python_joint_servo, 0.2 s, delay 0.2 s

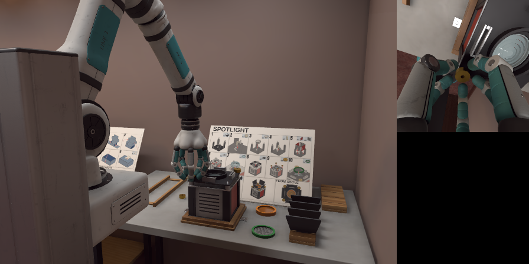R joints 10 17 123 0 40 113, 484 -75 959, 0 0 -100, -53 -84 1, 35, tips 0 -26 147, 25 -8 147, 15 20 147, -15 21 147, -24 -8 147. Torso joints 703. Base. Camera -399 -443 1262, 92 36 -17, 36 -93 -1
arm.servo_j([0.175, 0.298, 2.147, -0.006, 0.697, 1.965])
arm.gripper.move(0.035)
arm.move_thumb(0.000, -0.026, 0.147)
arm.move_index(0.025, -0.008, 0.147)
arm.move_middle(0.015, 0.020, 0.147)
arm.move_ring(-0.015, 0.021, 0.147)
arm.move_little(-0.024, -0.008, 0.147)
torso.move(0.703)
base.move(0.000, 0.000, 0.000)

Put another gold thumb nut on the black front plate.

arm.servo_j([0.157, 0.225, 2.147, -0.003, 0.764, 1.919])
arm.gripper.move(0.036)
arm.move_thumb(0.000, -0.025, 0.147)
arm.move_middle(0.015, 0.023, 0.147)
arm.move_little(-0.025, -0.008, 0.147)
